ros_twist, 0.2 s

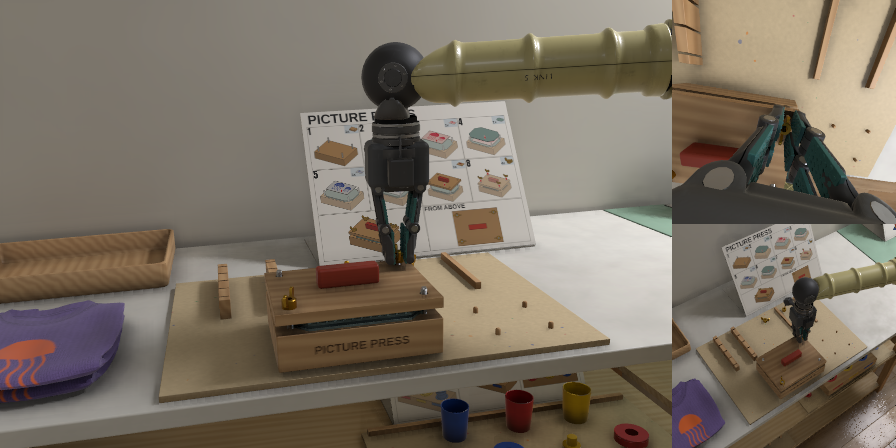R 788 21 111, -1 0 -100, -21 -98 0, 13. Base. Camera -13 318 376, 93 -25 -26, -26 -96 -4

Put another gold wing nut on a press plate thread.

twist: {linear: {x: 0.004, y: -0.001, z: 0.005}, angular: {x: 0.00, y: 0.00, z: 0.09}}
gripper: {position: 0.045}
cmd_vel: {linear: {x: 0.000, y: 0.000}, angular: {z: 0.00}}
